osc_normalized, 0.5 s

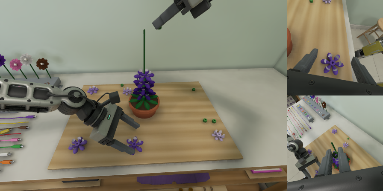R 504 -134 360, 46 58 -67, 79 -62 0, 14. L 362 -29 68, -24 -70 -67, -95 32 0, 80. Base. Head -11 42. Camera 122 -16 460, 73 -14 -67, -19 -98 0

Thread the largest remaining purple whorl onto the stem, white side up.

[0.044, 0.083, 0.013, 0.000, 0.000, 0.000, 0.79, 0.000, 0.000, 0.000, 0.000, 0.000, 0.000, -0.46, 0.000, 0.000, 0.000, 0.000, 0.000]
